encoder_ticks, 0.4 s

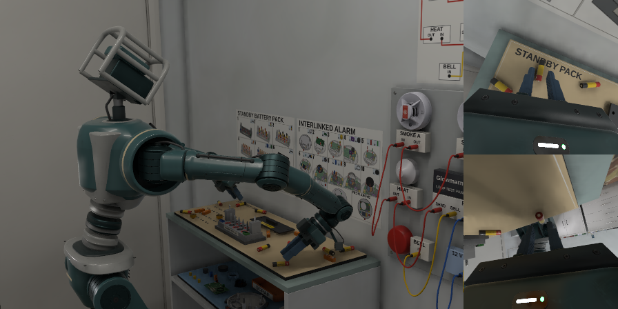R joints 87 39 -125 56 -42 102 -150, 407 -315 47, -72 31 -63, -39 -92 -1, 25. L joints 77 52 -96 93 -135 54 68, 600 300 58, 60 9 -79, 16 -99 1, 25. Torso joints 401. Base. Camera -473 -1561 646, 48 85 -19, 87 -50 -3
3033,2497,626,2686,1568,3212,336,25,2923,2643,956,3110,512,2668,2824,25,401,0,0,2048

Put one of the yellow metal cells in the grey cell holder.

3034,2497,626,2687,1567,3211,337,25,2902,2634,954,3094,494,2648,2831,25,401,0,0,2048
